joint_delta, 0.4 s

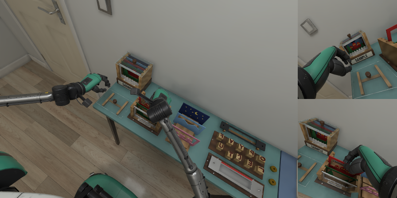R joints 70 21 -59 99 35 -78 67, 576 43 161, 9 31 -95, 99 2 10, 0, tips 15 40 124, 23 53 125, 6 52 125, -10 42 56, -22 42 51. L joints 35 85 -41 128 18 -40 81, 532 287 128, 46 -13 -88, -89 -7 -45, 10, tips 15 -34 124, 24 -59 125, 6 -59 125, -10 -40 66, -21 -39 60. Torso joints 237. Base. Camera 243 -86 726, 50 22 -84, 52 -85 9

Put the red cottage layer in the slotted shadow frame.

R457507481494461543508501t500516494i499492497m500493497r500500500l501499500 Lt500500500i500501500m500500500r500500500l500500500 B500500500
